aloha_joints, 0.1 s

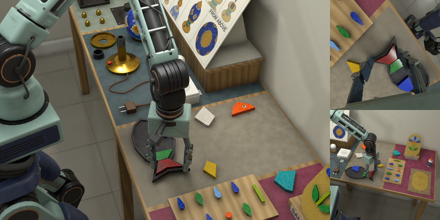R joints -10 51 -67 125 64 52 30, 310 -274 41, 0 -1 -100, -79 62 -1, 70. Torso joints 379. Camera -96 -925 959, 37 62 -69, 86 -52 0
[-0.172, 0.884, -1.176, 2.180, 1.120, 0.909, 0.524, 0.51, 0.379]

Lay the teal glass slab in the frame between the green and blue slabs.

[-0.181, 0.879, -1.215, 2.151, 1.086, 0.958, 0.532, 0.58, 0.378]
